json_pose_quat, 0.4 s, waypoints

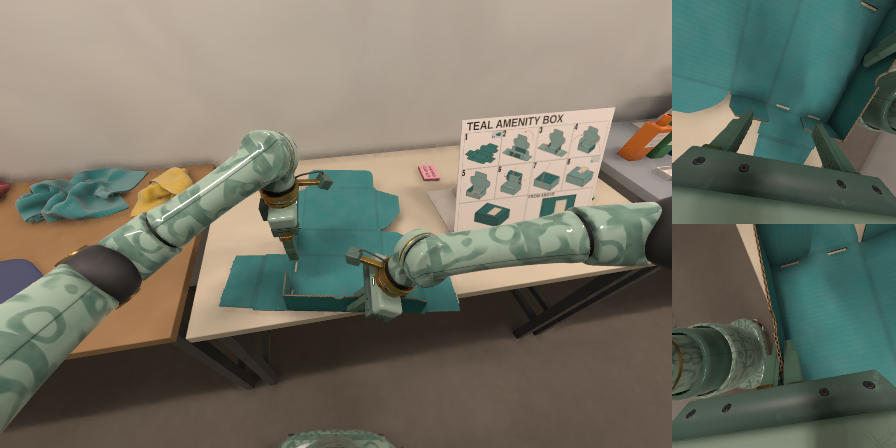R 384 -37 818, 1 49 -87, 100 -2 0, 3. L 503 93 895, -1 -6 -100, -100 -10 2, 83. Base. Head 0 49. Camera 158 0 1335, 66 0 -75, 0 -100 0
{"right": {"position": [0.384, -0.037, 0.818], "rotation": [0.176, -0.693, -0.676, -0.178], "gripper": 0.003}, "left": {"position": [0.503, 0.093, 0.895], "rotation": [0.025, 0.740, -0.672, 0.015], "gripper": 0.083}, "base": [0.000, 0.000, 0.000], "head": [0.000, 0.850]}

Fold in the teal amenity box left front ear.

{"right": {"position": [0.384, -0.037, 0.817], "rotation": [0.175, -0.694, -0.677, -0.173], "gripper": 0.000}, "left": {"position": [0.560, 0.112, 0.900], "rotation": [0.001, 0.701, -0.713, 0.005], "gripper": 0.094}}
